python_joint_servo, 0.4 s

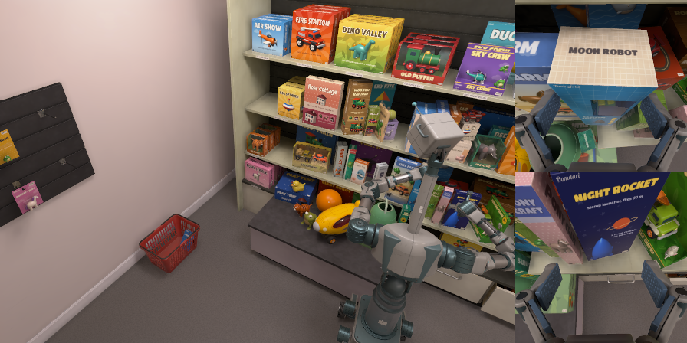R joints 78 59 -48 126 42 -90 -120, 599 -300 864, 75 -12 -65, -15 -99 1, 96. L joints 107 2 -68 69 40 -74 -130, 754 -90 953, 79 -19 -58, -24 -97 0, 96. Torso joints 144. Base. Camera -1153 246 2153, 74 32 -59, 39 -92 0
right.servo_j([1.359, 1.027, -0.830, 2.198, 0.733, -1.576, -2.096])
right.gripper.move(0.096)
left.servo_j([1.859, 0.027, -1.188, 1.196, 0.691, -1.288, -2.271])
left.gripper.move(0.096)
torso.move(0.144)
base.move(0.000, 0.000, 0.000)

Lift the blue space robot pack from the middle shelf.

left.servo_j([1.851, 0.002, -1.198, 1.127, 0.678, -1.238, -2.292])
